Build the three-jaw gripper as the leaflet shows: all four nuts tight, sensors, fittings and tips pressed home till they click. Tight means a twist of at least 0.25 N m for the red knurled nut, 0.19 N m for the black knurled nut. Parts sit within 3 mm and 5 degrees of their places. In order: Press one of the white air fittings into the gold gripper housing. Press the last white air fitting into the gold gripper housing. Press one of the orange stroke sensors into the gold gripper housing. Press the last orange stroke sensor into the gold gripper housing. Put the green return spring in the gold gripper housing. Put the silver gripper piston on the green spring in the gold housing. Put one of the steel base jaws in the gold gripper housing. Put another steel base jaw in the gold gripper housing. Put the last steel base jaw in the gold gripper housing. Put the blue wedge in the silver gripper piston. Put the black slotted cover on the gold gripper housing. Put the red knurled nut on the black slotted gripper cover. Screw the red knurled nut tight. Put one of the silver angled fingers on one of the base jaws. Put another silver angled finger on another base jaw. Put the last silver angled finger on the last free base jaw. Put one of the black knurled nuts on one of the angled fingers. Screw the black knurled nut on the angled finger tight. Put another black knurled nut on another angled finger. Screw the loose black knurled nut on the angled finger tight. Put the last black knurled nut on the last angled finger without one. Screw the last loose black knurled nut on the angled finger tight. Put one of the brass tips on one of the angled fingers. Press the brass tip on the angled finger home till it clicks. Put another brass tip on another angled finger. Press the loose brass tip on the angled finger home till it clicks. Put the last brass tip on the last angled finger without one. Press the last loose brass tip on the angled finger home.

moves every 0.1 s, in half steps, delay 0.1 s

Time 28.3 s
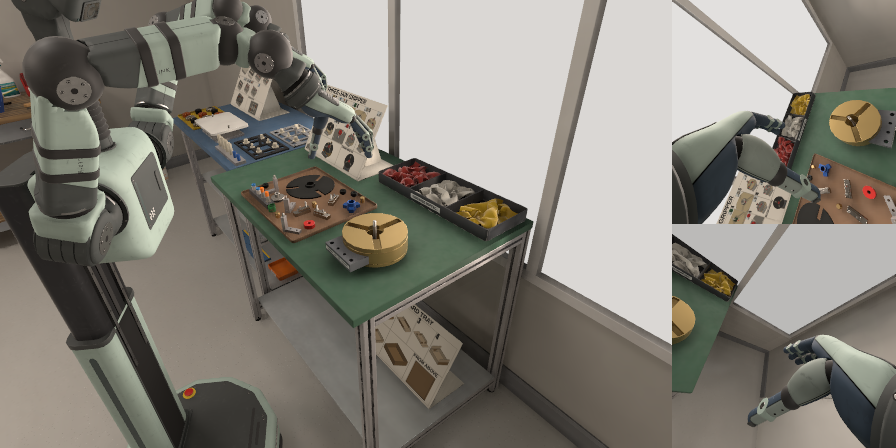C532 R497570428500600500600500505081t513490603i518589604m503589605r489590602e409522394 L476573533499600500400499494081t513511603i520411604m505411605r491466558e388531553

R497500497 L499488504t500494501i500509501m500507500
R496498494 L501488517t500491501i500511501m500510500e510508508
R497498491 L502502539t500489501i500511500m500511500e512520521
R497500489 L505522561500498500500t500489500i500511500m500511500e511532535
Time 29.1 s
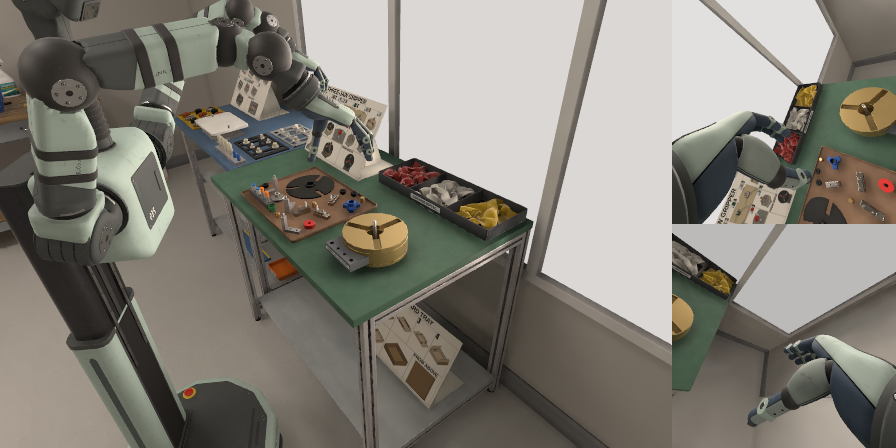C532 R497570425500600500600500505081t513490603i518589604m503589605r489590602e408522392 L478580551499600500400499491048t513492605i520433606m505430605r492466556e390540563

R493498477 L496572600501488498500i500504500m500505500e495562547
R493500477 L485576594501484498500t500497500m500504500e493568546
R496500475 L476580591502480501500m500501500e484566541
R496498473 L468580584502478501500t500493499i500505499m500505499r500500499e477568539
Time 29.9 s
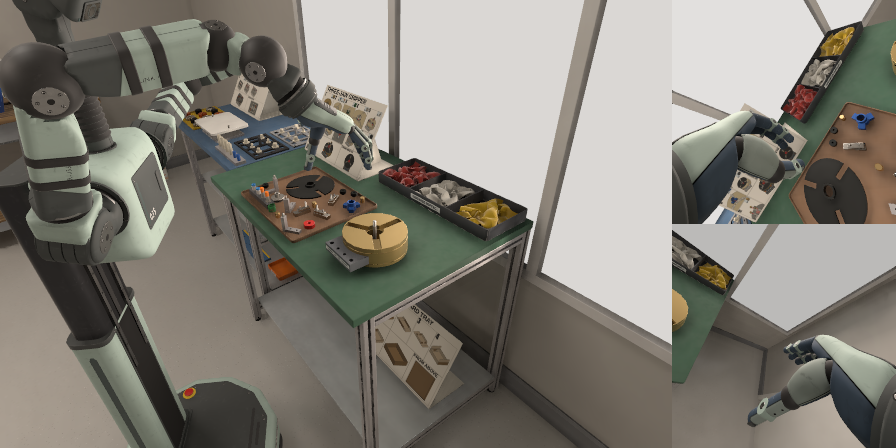C532 R495570416500600500600500505081t513490603i518589604m503589605r489590602e406523386 L469615590500600499407500464026t513480605i520442605m505441605r491466555e381574582

R496498480 L442558523502476501500r501500500
R496498482 L449548515502478501500e470554503
R496500482 L452542511500480500500e462532500
R496500480 L437554511500476500500e444530496
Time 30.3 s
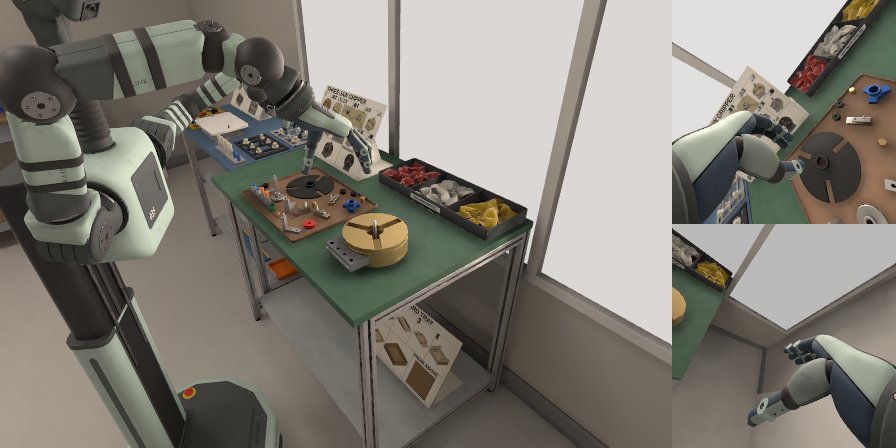C532 R495570412500600500600500505081t513490603i518589604m503589605r489590602e405523383 L456629596500600500415500447028t513481605i520440605m505441605r492466555e373593584

R495498477 L420566511500468500500e435536491
R493498477 L410570510500464500500e427530486
R493498477 L408568505500464500500e423514483
R495500477 L411566500500466500500e431500479
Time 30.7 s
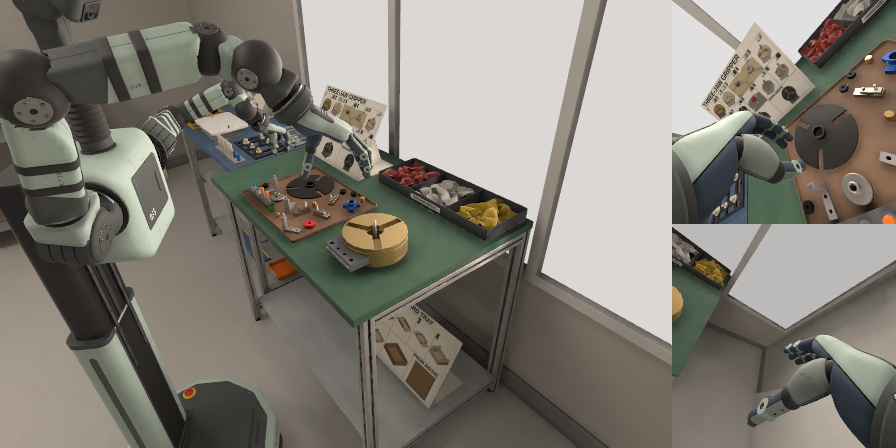C532 R494570407500600500600500505081t513490603i518589604m503589605r489590602e404524381 L440643599500600500429500429028t513481605i520440605m505441605r492466555e359600582

R497500478 L418564498499466502500e440486484
R498500480 L430562500500470500500e451480484
R497500482 L446560499500478500500e463492485
R496498486 L466556499500488500500
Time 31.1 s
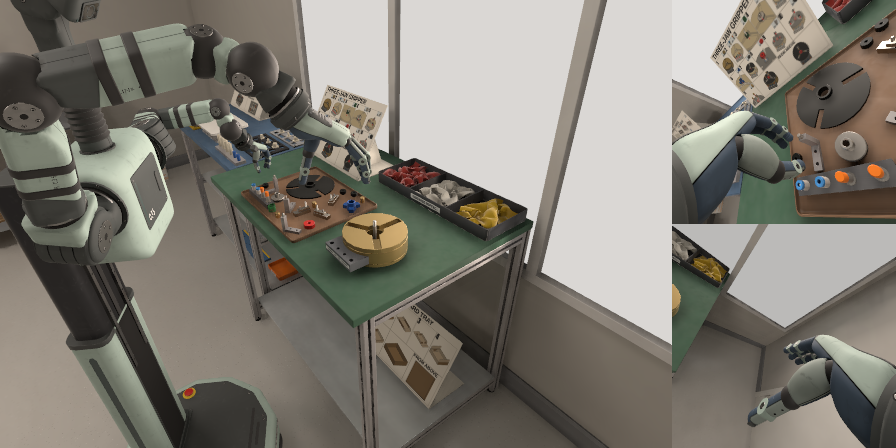C532 R494570403500600500600500505081t513490603i518589604m503589605r489590602e403524379 L422657599500600500449500414028t513481605i520440605m505441605r492466555e345598578

R497498491 L485550499500494500500
R496500492 L494538498
R498500493 L499522497
L499510497
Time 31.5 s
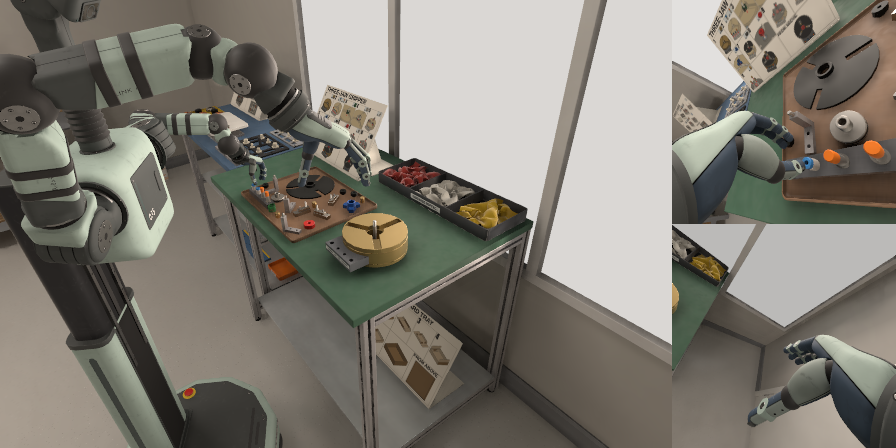C532 R493570401500600500600500505081t513490603i518589604m503589605r489590602e402524378 L418668599500600500455500411028t513481605i520440605m505441605r492466555e342599576

hold
hold
hold
hold
R497500497
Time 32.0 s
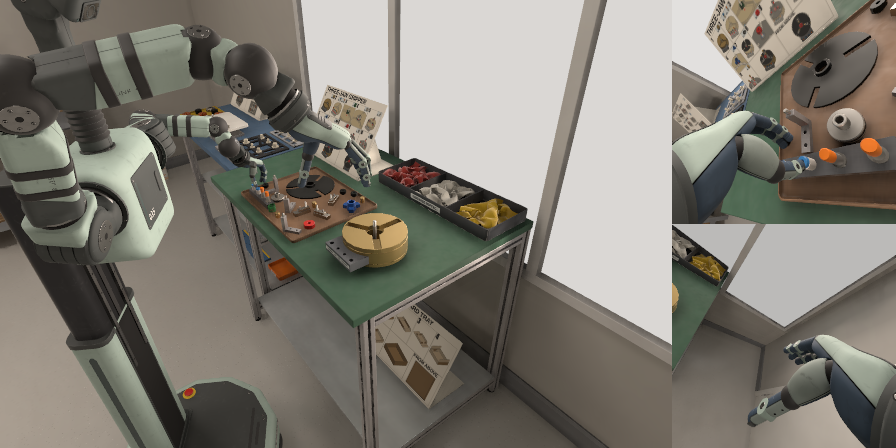C532 R493570401500600500600500505081t513490603i518589604m503589605r489590602e402524378 L418669599500600500455500411028t513481605i520440605m505441605r492466555e342599576

R496500494 L497496497
R496498494 L497496495
hold
L499498497
hold
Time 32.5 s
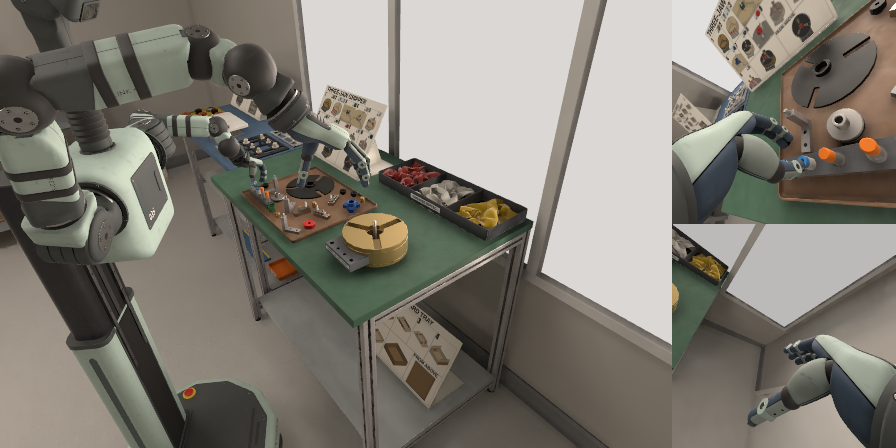C532 R493570401500600500600500505081t513490603i518589604m503589605r489590602e402524378 L418669599500600500455500411028t513481605i520440605m505441605r492466555e342599576

hold
L495504496
L491510495499500502500
L491518495
L493524496
L495524496
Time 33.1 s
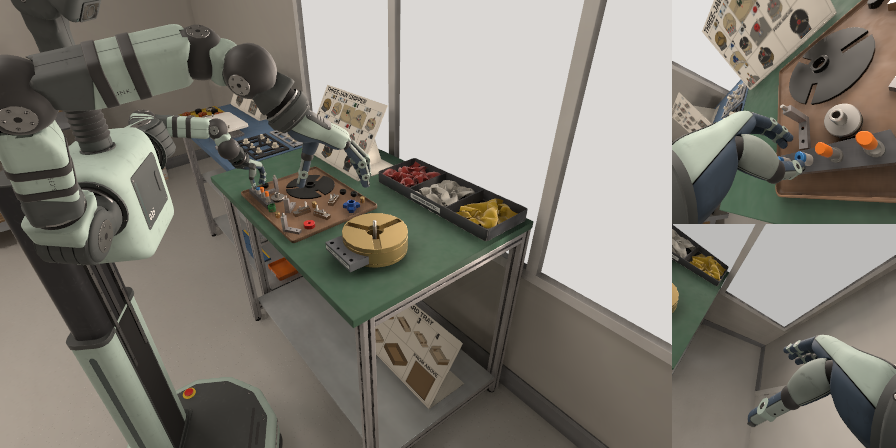C532 R493570401500600500600500505081t513490603i518589604m503589605r489590602e402524378 L416672598499600499455499411028t513481605i520440605m505441605r492466555e342600576

L496518499502500501500
hold
L499500497
hold
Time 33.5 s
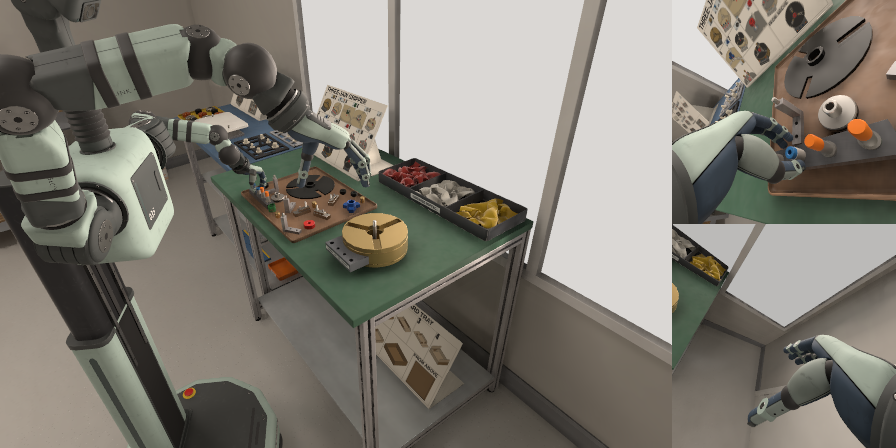C532 R493570401500600500600500505081t513490603i518589604m503589605r489590602e402524378 L416676599498600500455499411028t513481605i520440605m505441605r492466555e342600576

hold
Lt500498500i500502500m500501500
Lt500495500i500505500m500505500
Lt500494500i500505500
Lt500495500i500505500m500505500
Lt500501500i500505500m500505500
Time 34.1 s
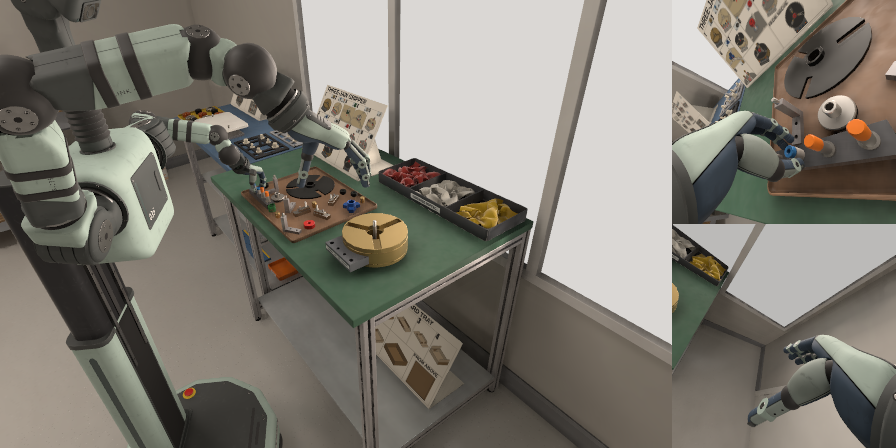C532 R493570401500600500600500505081t513490603i518589604m503589605r489590602e402524378 L416676598499600500455499411020t513477605i520444605m505445605r492466555e342600576

Lt500501500i500505500m500505500
Li500506500m500505500
Li500506500m500505500
Li500506500m500505500
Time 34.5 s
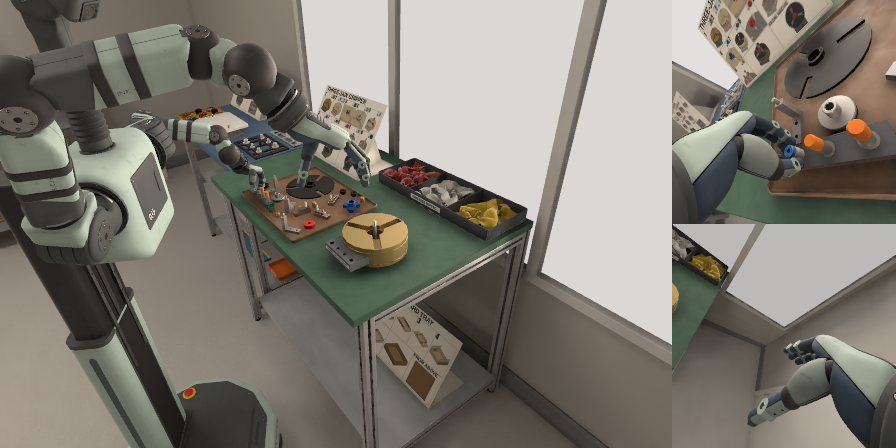C532 R493570401500600500600500505081t513490603i518589604m503589605r489590602e402524378 L416676598499600500455499411015t512478605i520450606m505450605r492466555e342600576

Li500506500m500505500
Li500501500m500505500
Lt501493498i500503498m500501499
Lt501487497i499505498m500502498r500500498
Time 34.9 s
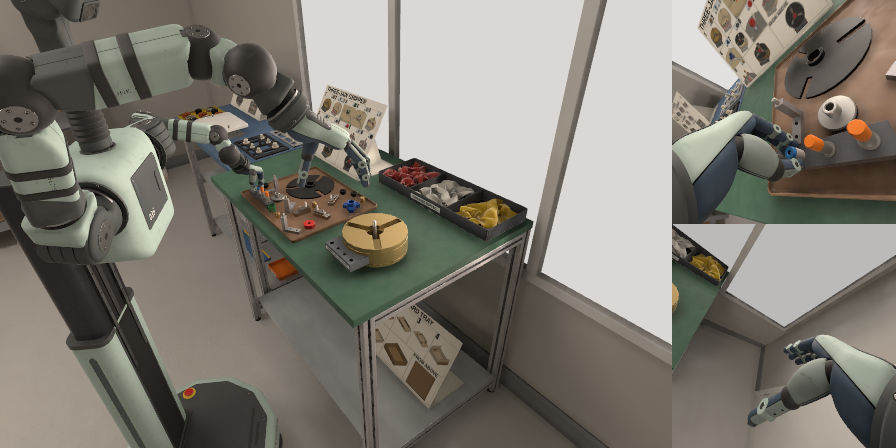C532 R493570401500600500600500505081t513490603i518589604m503589605r489590602e402524378 L416676598499600500455500411011t512479605i520454606m505455605r492466555e342600576

Lt502484496i498507497m499503497
Lt501489497i498506498r500500497
Li498508497
Lr500500498
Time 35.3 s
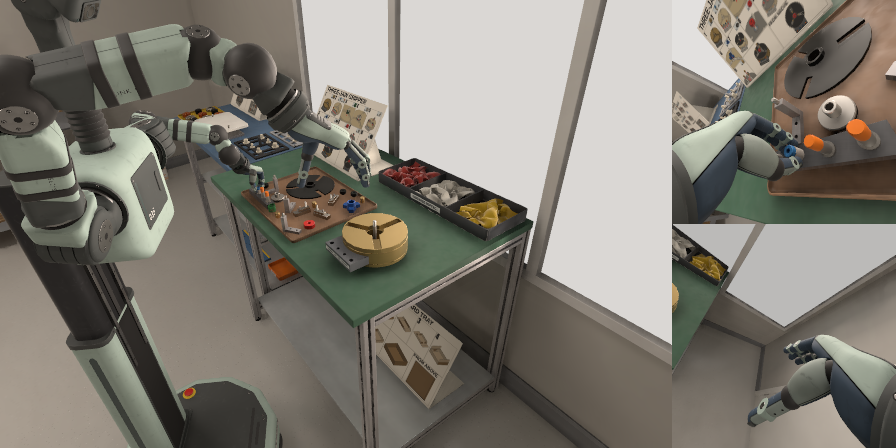C532 R493570401500600500600500505081t513490603i518589604m503589605r489590602e402524378 L416676598499600500455499411008t512475604i520453606m505455604r492466553e342600576

L498494499r500500498
L498490499
L498488499t502490498r500500498
L497484497
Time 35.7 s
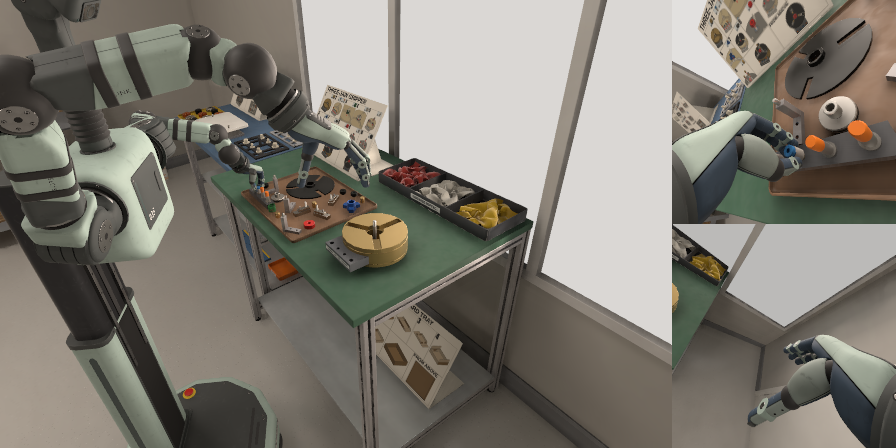C532 R493570401500600500600500505081t513490603i518589604m503589605r489590602e402524378 L416675598499600500455499411008t511475604i521454606m504456604r492466551e342600576

L497478497t503490498m501503499r500500498
L498474499
L499472497
L499464497r500499499
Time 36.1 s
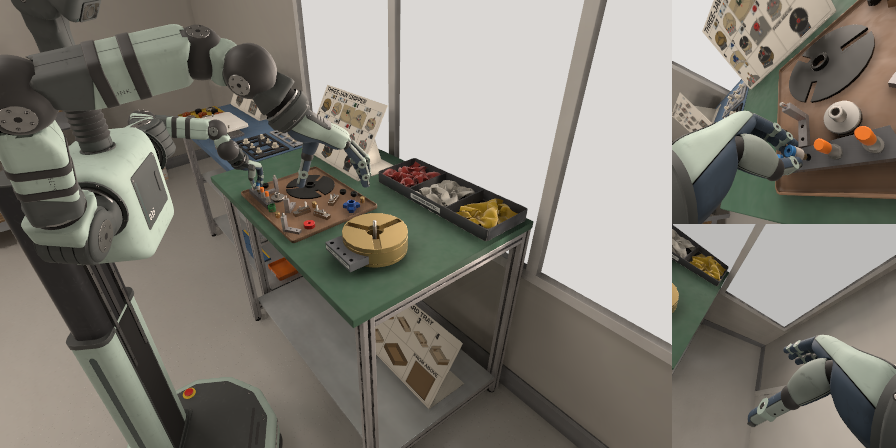C532 R493570401500600500600500505081t513490603i518589604m503589605r489590602e402524378 L416671599499600500455500411008t512475605i521454606m505456604r492466549e341599576

L499454497
L503438491500504500500
L510426482500510500500t502489497i498509497m499502499r499499499e513472506
L527444458500522500500t502488497m499503499e520466511
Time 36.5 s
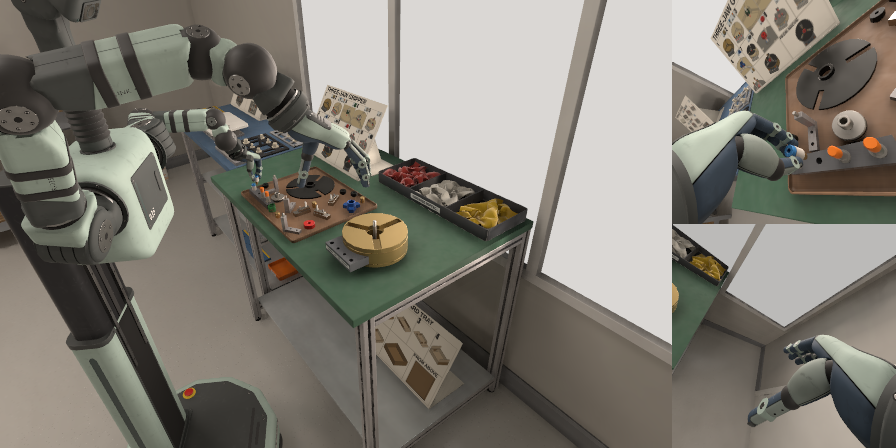C532 R493570401500600500600500505081t513490603i518589604m503589605r489590602e402524378 L417661598499600500454500411008t512476605i521454606m506456604r492465548e342598576

L546470433499538502500t502489497m499502499e529480514
L554484421499546502500
L554488419498546499500i497509496
L555490417498548499500t503490497
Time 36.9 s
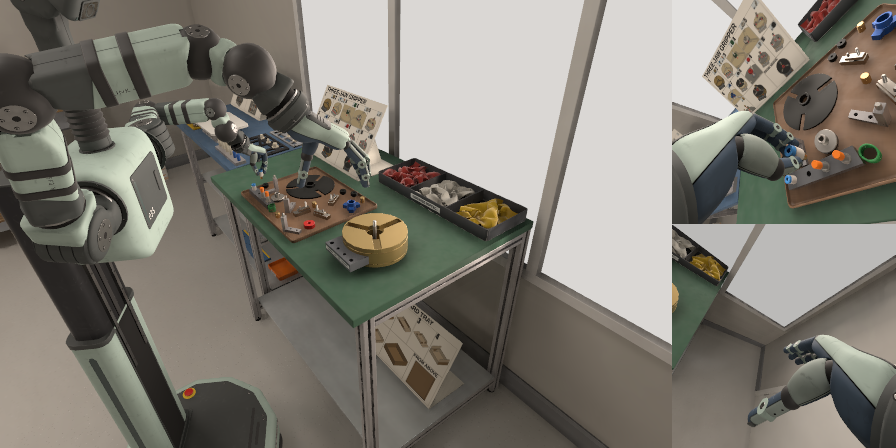C532 R493570400500600500600500505081t513490603i518589604m503589605r489590602e402524378 L426653586498600500433499426008t512475604i521454606m505456605r491464547e347593579

L553490418498548499500
L553490418501548498500
L555492417501548498500
L555494417498548499500
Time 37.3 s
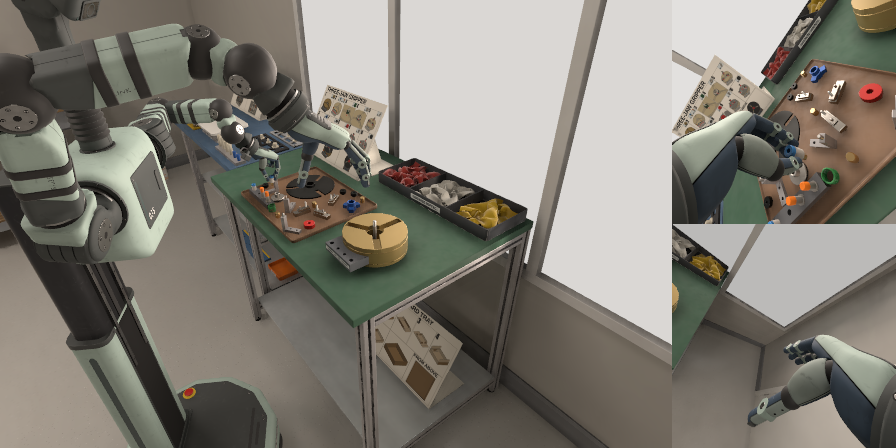C532 R493570401500600500600500505081t513490603i518589604m503589605r489590602e402524378 L438651568499600500411499454008t512475604i521454606m505456604r491464547e356593582

L555494417498548499500
L554494419500546500500t504488497i496510496
L555496417500548500500t504489497i497509496
L553498418498548499500
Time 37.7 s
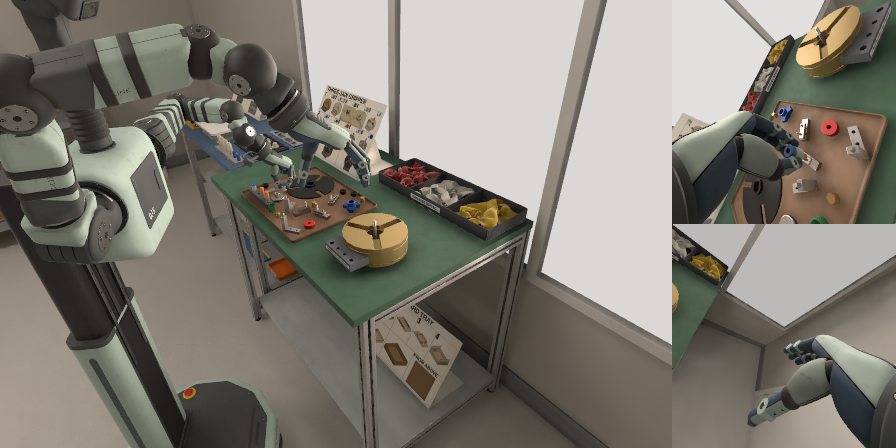C532 R493570401500600500600500505081t513490603i518589604m503589605r489590602e402524378 L452650549498600500400498493008t512475604i520454606m505456604r491464547e376590584

L554498419499548497500
L554500421499546497500t504488497i497510496
L553500418500546500500e584496482
L553500418500548500500t504487497i496511496e589502475
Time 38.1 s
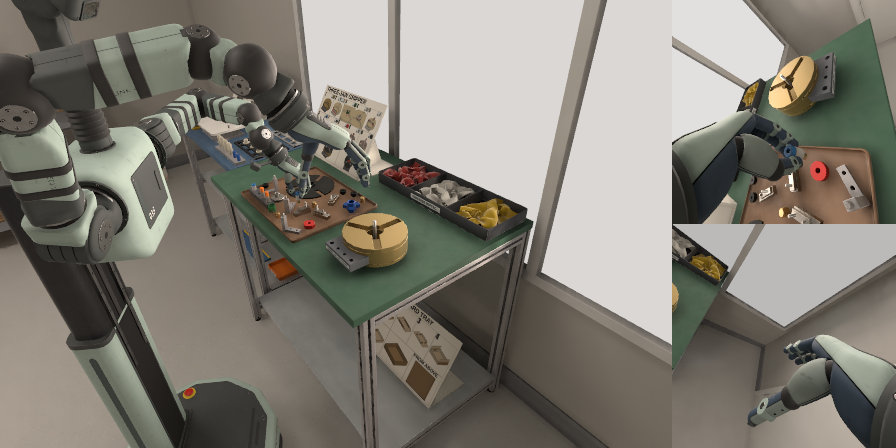C532 R493570401500600500600500505081t513490603i518589604m503589605r489590602e402524378 L463650534499600500403499525008t512475604i521454606m505456604r491464547e389588583

L555502417498548499500
L554504419499546497500t503490497i498510496m501501500
L553506418501546498500t502489497i498511496
L551506422500546500500t502488496i498512495
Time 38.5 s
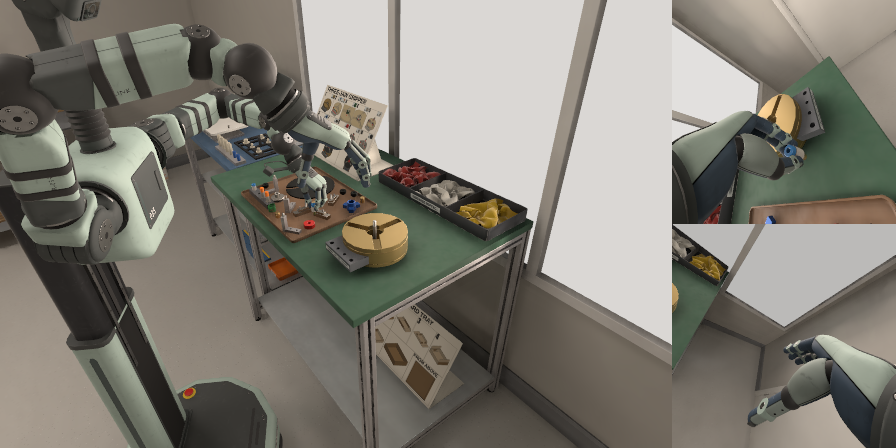C532 R493570401500600500600500505081t513490603i518589604m503589605r489590602e402524378 L476651516499600500418499558008t513475605i520453606m505456604r491464547e408588576

L550506426498544499500t502486496m500502499
L542516436499536497500t502485496i497512495m499503499
L531530451501528498500
L516540472500518500500
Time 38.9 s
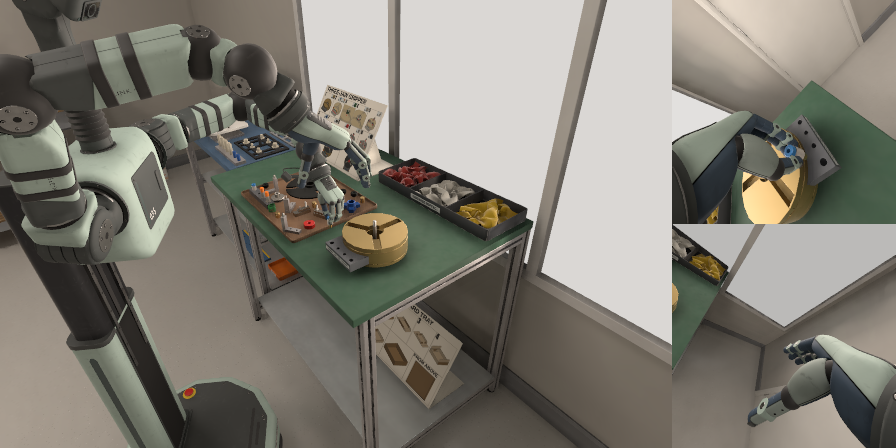C532 R493570400500600500600500505081t513490603i518589604m503589605r489590602e402524377 L487654501499600500441500581008t513475605i520454606m505456605r491464547e424587564

L504544489
L499536497t502487496i498511495m500501499
L497522501t502490497i499510496
L497510501
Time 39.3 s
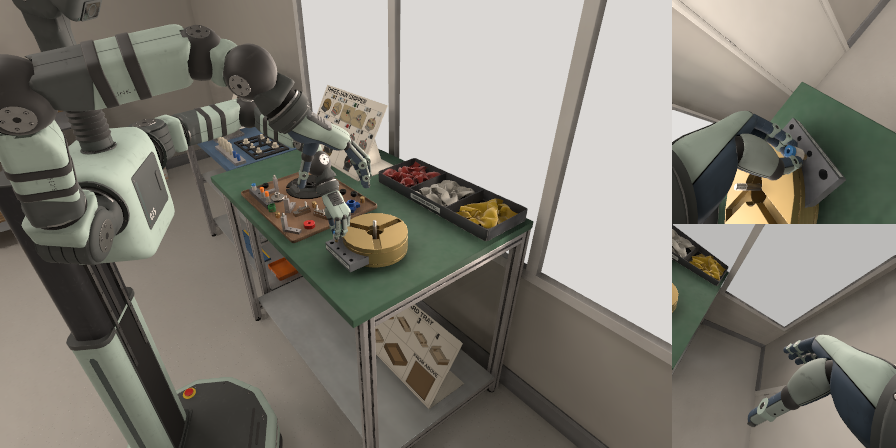C532 R493570400500600500600500505081t513490603i518589604m503589605r489590602e401524377 L490663497499600500448499585008t513475605i519453606m505456605r491464547e429591559

Li498510496
hold
hold
hold
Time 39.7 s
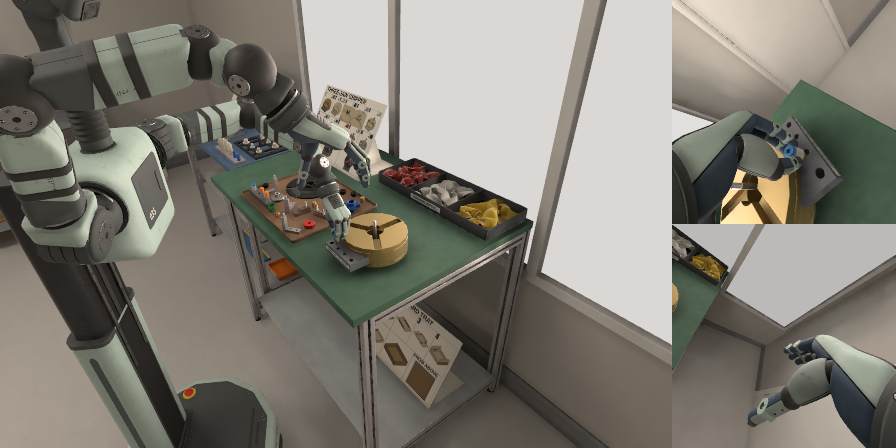C532 R493570400500600500600500505081t513490603i518589604m503589605r489590602e401524377 L490664497499600500448500585008t512475604i520454606m505456604r491464547e429592559

hold
L497498501
hold
L497498501
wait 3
L499502496
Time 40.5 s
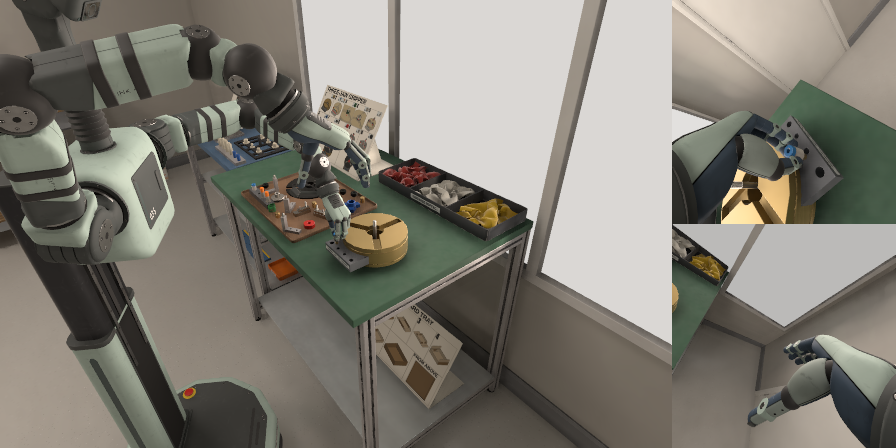C532 R493570400500600500600500505081t513490603i518589604m503589605r489590602e401524377 L490664497499600500448500585008t512475604i520454606m505456604r491464547e429592560

L500504494501500498500e504512495
L501506492
L501506492
L501504490499500497500
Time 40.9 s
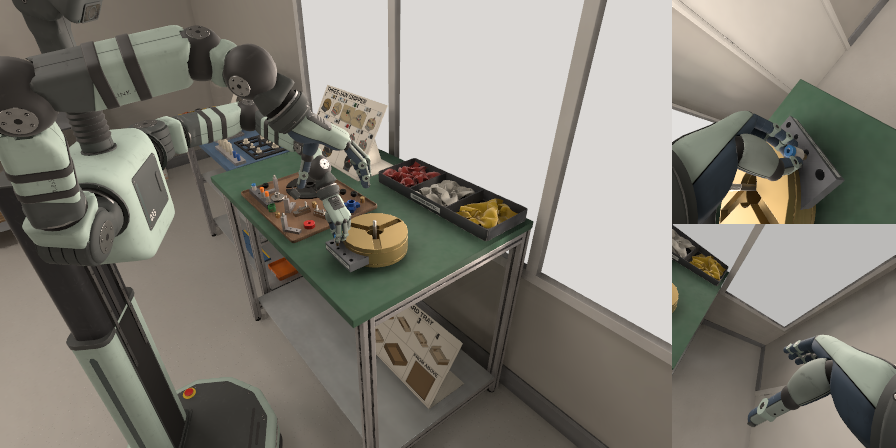C532 R493570400500600500600500505081t513490603i518589604m503589605r489590602e401525378 L490665496500600500448500585008t512475604i520454606m505456604r491464547e429593559

L501506492
L500508494
L499510497
L497512501t502488497i498510496
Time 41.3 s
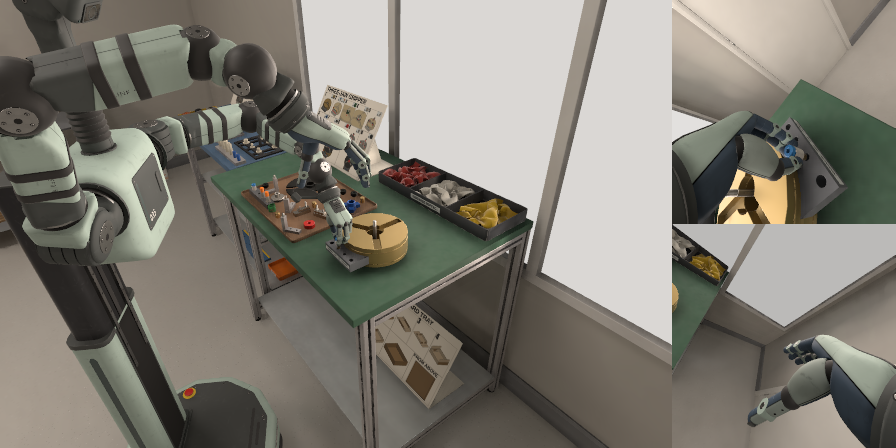C532 R493570400500600500600500505081t513490603i518589604m503589605r489590602e401524378 L491667494501600500448501585008t512475604i520454606m505456604r491464547e430594558

L497516501t502486496i498511496
L500500500500500500500t502485496m500502500
Li497512496
Lt504486496i496512495m500503499
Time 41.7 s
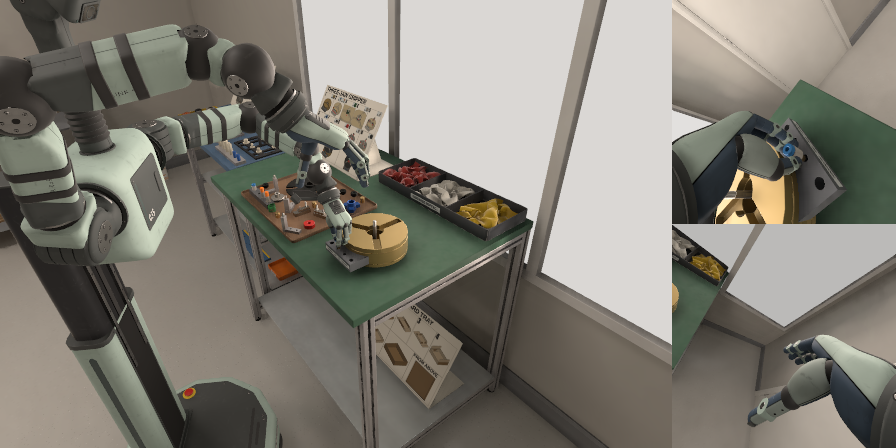C532 R493570400500600500600500505081t513490603i518589604m503589605r489590602e402524378 L491667494501600500448501585007t511474604i521454606m505456605r491464547e430594558

Lm500504498
hold
hold
L497500501t504490497i497510496m500502499
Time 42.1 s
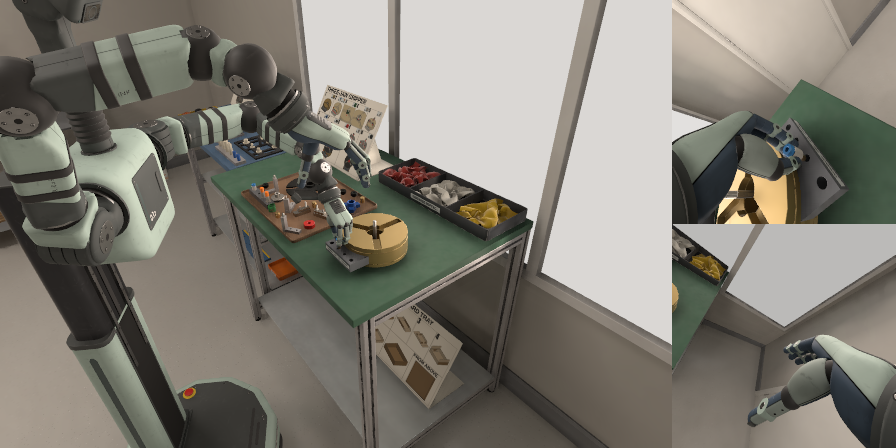C532 R493570400500600500600500505081t513490603i518589604m503589605r489590602e401524378 L491667494501600500448501585007t511474604i521454606m505456605r491464547e430594558

L497496501
L497492501t505489497
L497492501t504490497i497509496
hold
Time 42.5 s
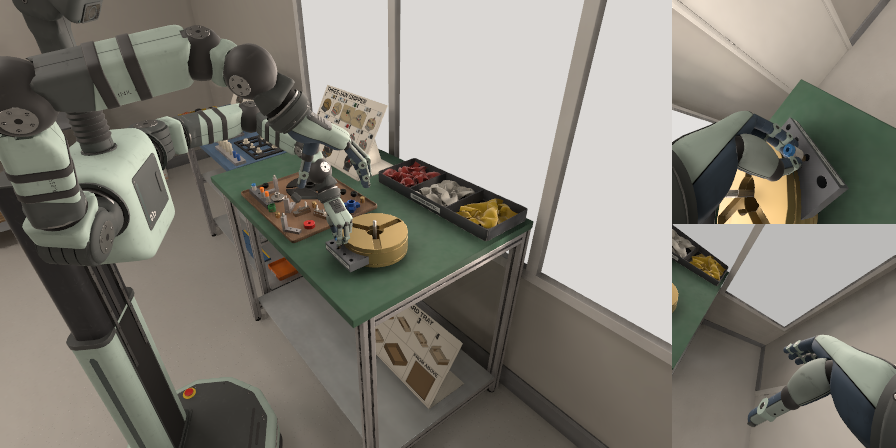C532 R493570400500600500600500505081t513490603i518589604m503589605r489590602e401524378 L491666494501600500448501585008t512475604i521454606m505456605r491464547e430594558

hold
hold
hold
L498502499498500499500
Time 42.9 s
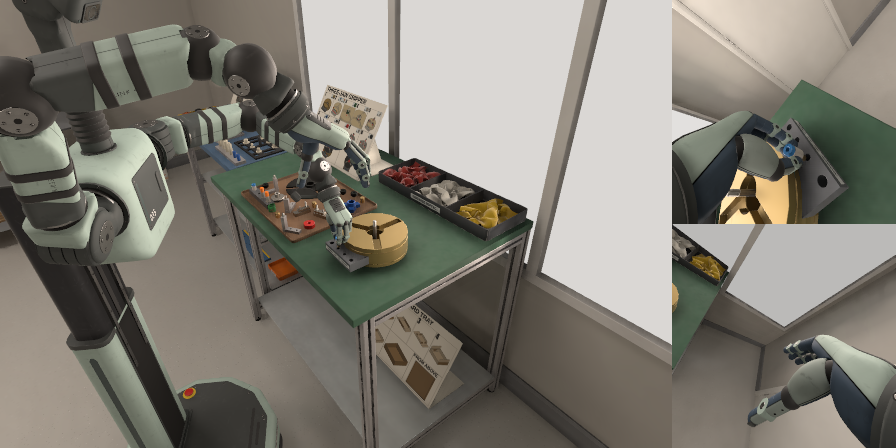C532 R493570400500600500600500505081t513490603i518589604m503589605r489590602e401524378 L491666495501600500448501585008t513475604i520453606m505456605r491464547e430593558

L497506501494500498500
L497508503
L497510501
L497512501
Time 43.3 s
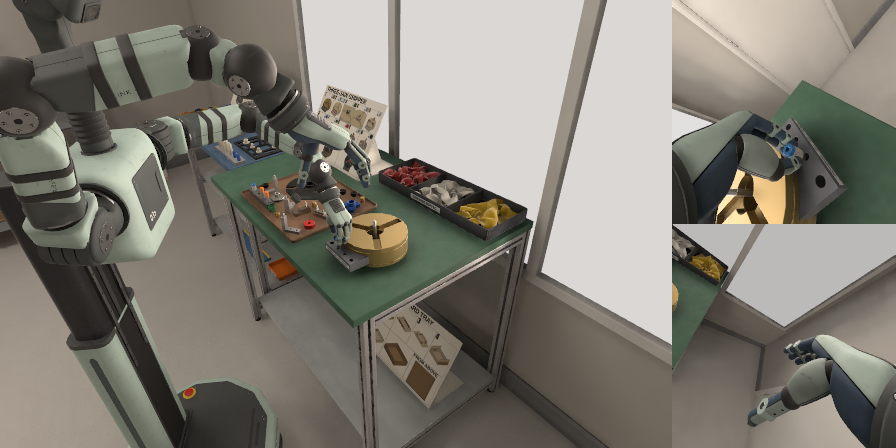C532 R493570400500600500600500505081t513490603i518589604m503589605r489590602e401524378 L491667495502600497448504585008t513475604i520453606m505456605r491464547e429595559

L497516501t502487497i498511496
L497520501t502485496
L499500502500500500500i498512496
L499498502i497512495
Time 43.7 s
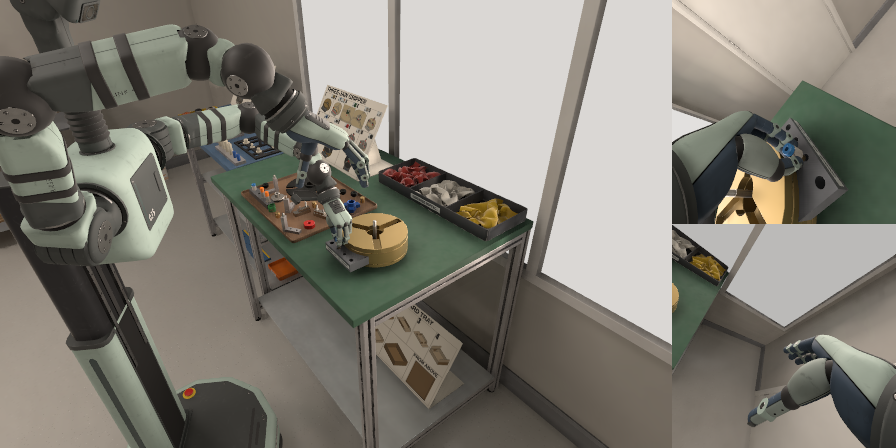C532 R493570400500600500600500505081t513490603i518589604m503589605r489590602e402524378 L491667494503600497448504585007t513476604i520454606m505457604r491464547e429595559

Lm500503499
hold
hold
hold
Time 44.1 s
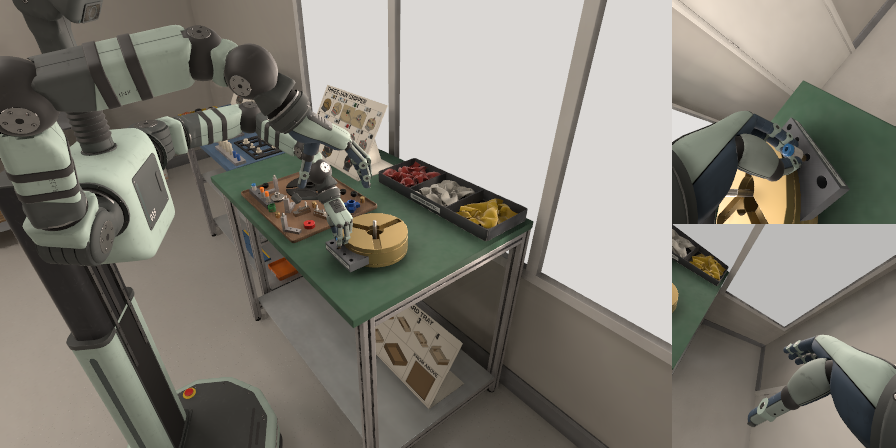C532 R493570400500600500600500505081t513490603i518589604m503589605r489590602e402524378 L491667494503600496448504585007t512475604i521454606m505456605r491464547e429595559

L496500501
L497496501
L497492501
Lt504490498i497510496m500501499
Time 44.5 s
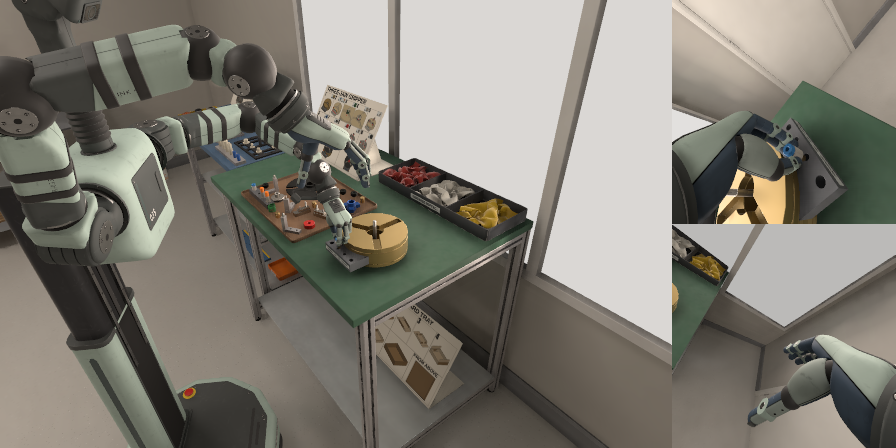C532 R493570400500600500600500505081t513490603i518589604m503589605r489590602e401524378 L491667495503600497448504585007t512475604i520454606m505456605r491464547e429595559

L496494499500500500500
hold
Li498509496
hold
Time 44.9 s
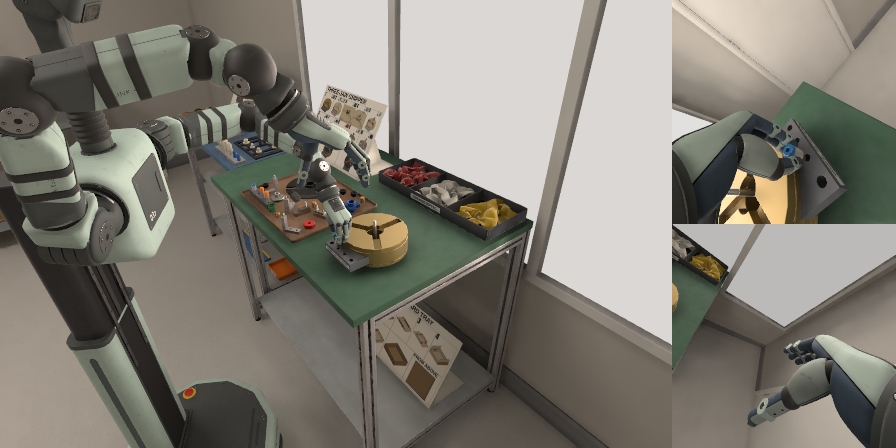C532 R493570400500600500600500505081t513490603i518589604m503589605r489590602e401524378 L491666495502600497448504585008t512476605i520454606m505456605r491464547e429594559

L498502499
L498506499
L498508499
L498510499
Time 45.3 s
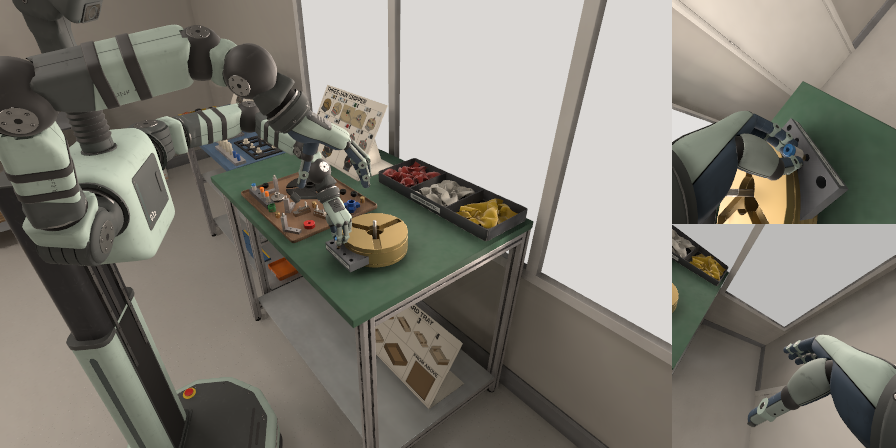C532 R493570400500600500600500505081t513490603i518589604m503589605r489590602e401524378 L491667495502600497448504585008t513476605i520454606m505456605r491464547e429594559

L496512499t502488497i498510496
L496516501t502487496i498511496
L497520501t502485496m500502500
L500498500t503485495i497512495m500502499
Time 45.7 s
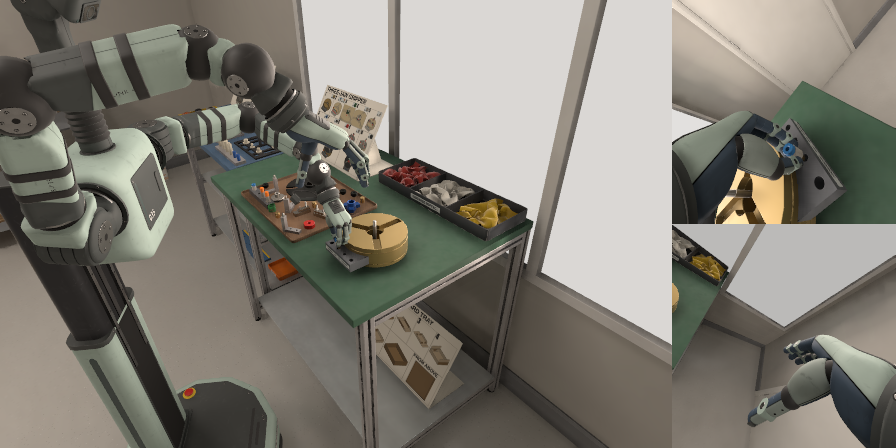C532 R493570400500600500600500505081t513490603i518589604m503589605r489590602e402524378 L491667494503600496448505585008t513475605i521454606m505456604r491464547e429595559

hold
Lm500503498
hold
hold
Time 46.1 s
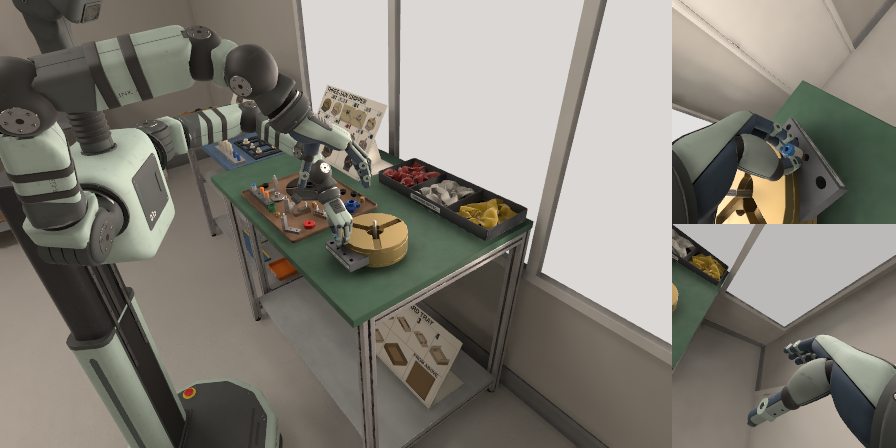C532 R494570400500600500600500505081t513490603i518589604m503589605r489590602e402525378 L491667494502600497448504585007t512475604i522455606m505456605r491464547e429594559

hold
L496498501t504488497i496510496m500502499
L497494501t504490497i496509496m500501499
L498490499
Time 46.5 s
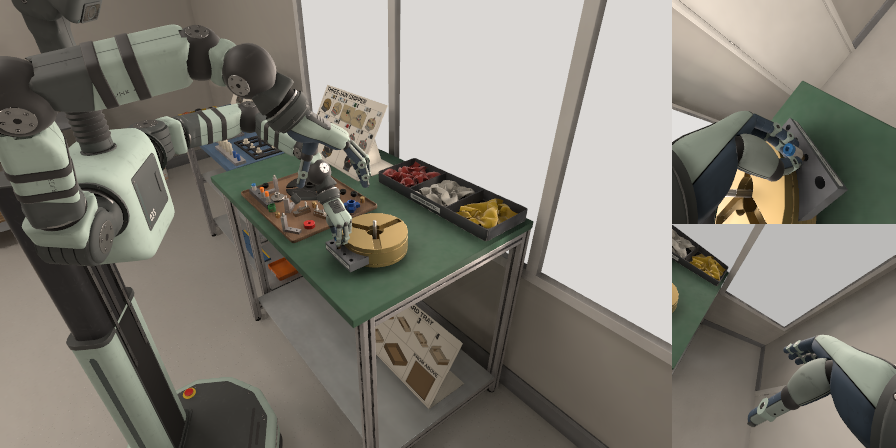C532 R493570400500600500600500505081t513490603i518589604m503589605r489590602e401524378 L491667494502600497448504585007t512475604i522455606m505456605r491464547e429594559

L498490499
hold
hold
hold
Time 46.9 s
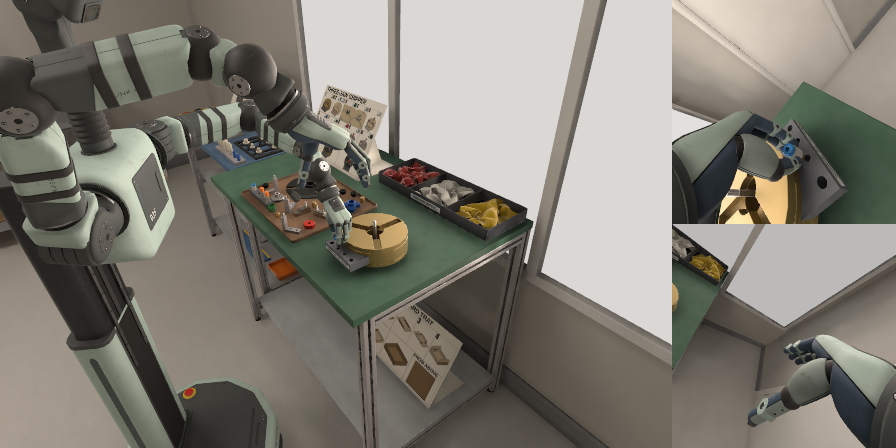C532 R493570400500600500600500505081t513490603i518589604m503589605r489590602e401524378 L491666494502600497448504585008t512475604i521454606m505456604r491464547e429594559

hold
L497504501
L497508503
L497510503
L497510501
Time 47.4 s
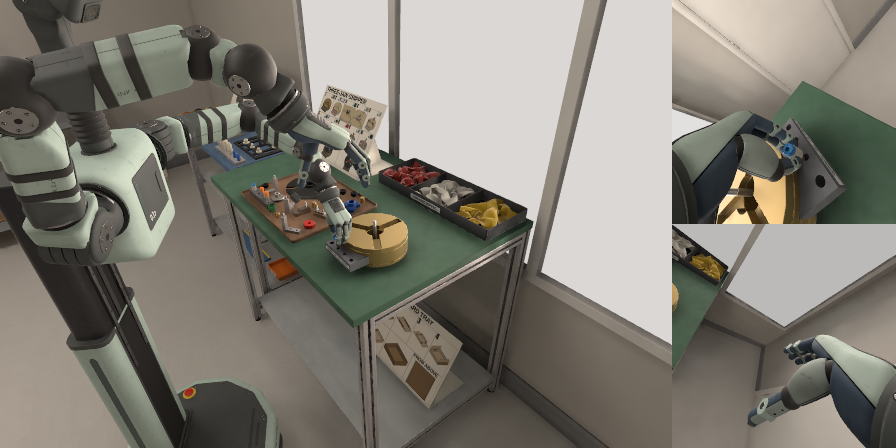C532 R493570400500600500600500505081t513490603i518589604m503589605r489590602e401524378 L491667495502600497448504585008t512475604i521454606m505456604r491464547e429594559

L498510499
L498514499t504487497i497510496m500502500
L497520501t504485497i497511496
L499498502t504484496
